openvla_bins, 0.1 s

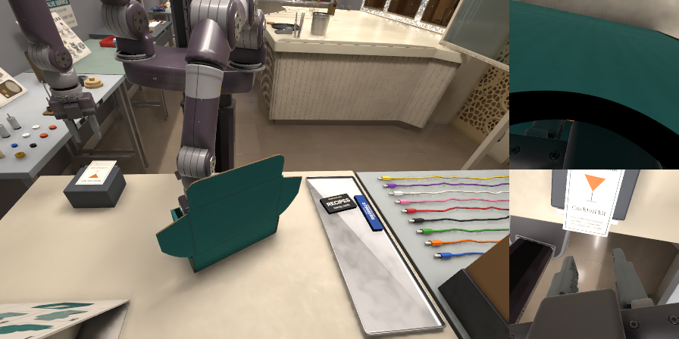R -506 -104 715, -6 76 65, -90 24 -37, 42. L -132 155 622, -6 77 64, -85 29 -43, 54. Base. Camera 581, 6 -77 -64

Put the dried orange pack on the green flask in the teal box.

128 128 128 128 128 128 115 128 130 130 128 128 128 119 128 128 128
